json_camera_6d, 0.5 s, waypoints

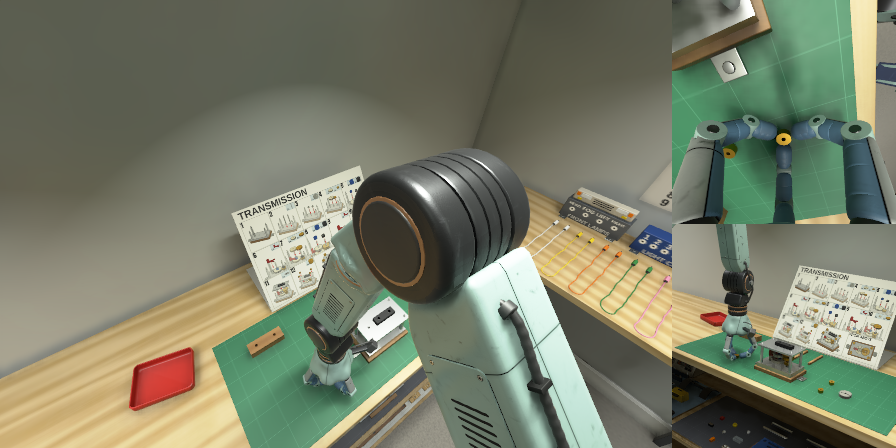R -9 367 679, 0 75 66, -23 64 -73, 19, tips 0 -17 132, 15 9 132, -15 9 132. Base. Camera 725, 0 -75 -66
{"arm": {"position": [-0.009, 0.367, 0.679], "rotation": [0.972, 0.156, -0.175, -0.234, 0.643, -0.729], "gripper": 0.019, "thumb": [0.000, -0.017, 0.132], "index": [0.015, 0.009, 0.132], "middle": [-0.015, 0.009, 0.132]}, "base": [0.000, 0.000, 0.000]}

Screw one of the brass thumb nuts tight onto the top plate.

{"arm": {"position": [-0.009, 0.367, 0.679], "rotation": [0.972, 0.156, -0.175, -0.235, 0.644, -0.729], "gripper": 0.009, "thumb": [0.000, -0.013, 0.132], "index": [0.010, 0.006, 0.131], "middle": [-0.010, 0.006, 0.131]}, "base": [0.000, 0.000, 0.000]}
